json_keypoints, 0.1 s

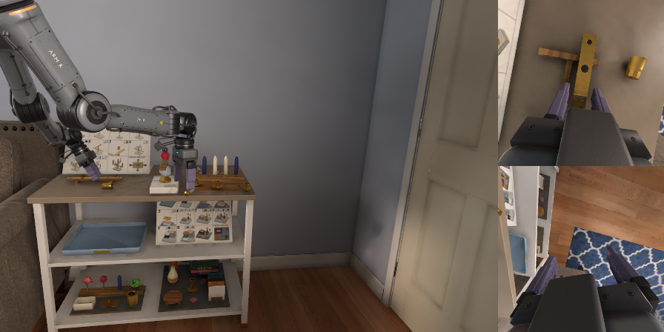R 533 -34 879, 0 0 -100, 0 -100 0, 94. L 360 546 772, 41 -19 -89, -42 -91 0, 44. Base. Camera 51 -1058 1225, 58 78 -24, 81 -59 5
{"right": {"points": [533.1, -33.5, 998.8, 533.2, 23.5, 878.8, 533.1, -90.5, 878.8]}, "left": {"points": [311.3, 569.4, 879.5, 346.6, 517.4, 772.4, 373.7, 575.2, 772.2]}, "base": [0.0, 0.0, 0.000]}

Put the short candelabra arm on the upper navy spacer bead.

{"right": {"points": [532.9, -33.6, 999.1, 532.9, 23.4, 879.1, 532.9, -90.6, 879.1]}, "left": {"points": [311.1, 569.3, 879.5, 352.6, 530.4, 772.4, 367.3, 562.0, 772.3]}, "base": [0.1, -0.1, 0.000]}
